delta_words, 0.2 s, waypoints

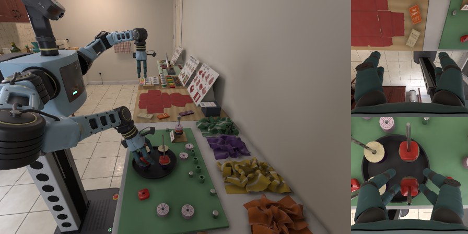R -104 495 541, 42 91 6, 13 0 -99, 54, tips 19 -35 131, 19 35 131, -19 28 130, -19 -28 130. L -204 274 1073, 0 100 0, 14 0 -99, 112, tips 19 66 131, 19 -66 131, -19 -66 131, -19 66 131. Base. Camera 1444, 1 48 88, 100 -2 0

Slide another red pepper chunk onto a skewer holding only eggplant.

R up 6 open 1t500499500i500500500m500505501r500495501 L right 0 B500500500
